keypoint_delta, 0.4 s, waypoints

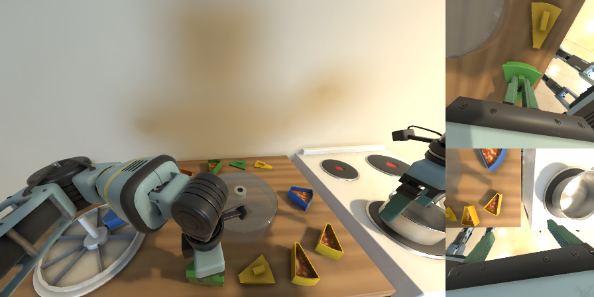R 401 279 208, 1 100 0, 95 -1 31, 110. L -32 400 151, 0 100 0, 23 0 -97, 11. Base. Camera 477, 0 53 85, 100 0 0

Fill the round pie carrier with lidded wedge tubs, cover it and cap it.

R500501500 L399455516507499513494500483 B500500500
